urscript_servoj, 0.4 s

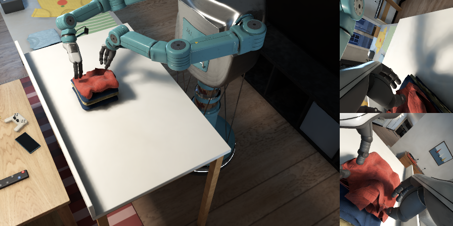R joints 76 34 -60 57 99 -68 -66, 627 -212 129, 16 5 -99, 24 97 8, 26, tips 14 26 124, 22 67 126, 3 67 126. L joints 92 -12 -95 62 -95 49 145, 495 -195 129, 39 5 -92, 19 97 13, 26, tips 14 -26 124, 22 -67 125, 4 -67 126. Torso joints 329. Base. Camera 970 911 1171, -40 -51 -76, -81 59 3
servoj([1.3283, 0.5861, -1.0518, 0.9949, 1.7299, -1.1882, -1.1468]) # right
rq_move(187) # right
set_thumb([0.014, 0.026, 0.124]) # right
set_index([0.022, 0.067, 0.126]) # right
set_middle([0.003, 0.067, 0.126]) # right
servoj([1.6065, -0.2036, -1.6522, 1.0819, -1.6537, 0.8620, 2.5386]) # left
rq_move(187) # left
set_thumb([0.014, -0.026, 0.124]) # left
set_index([0.022, -0.067, 0.125]) # left
set_middle([0.004, -0.067, 0.126]) # left
set_torso([0.329])
set_base([0.000, 0.000, 0.0000])

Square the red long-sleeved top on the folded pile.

servoj([1.3033, 0.5780, -1.0510, 0.9781, 1.7290, -1.1684, -1.1724]) # right
rq_move(184) # right
set_thumb([0.015, 0.026, 0.124]) # right
set_index([0.021, 0.067, 0.125]) # right
set_middle([0.004, 0.068, 0.125]) # right
servoj([1.5438, -0.2057, -1.6179, 1.0683, -1.7223, 0.8729, 2.5277]) # left
rq_move(183) # left
set_middle([0.004, -0.067, 0.125]) # left
set_base([0.000, 0.000, -0.0001])
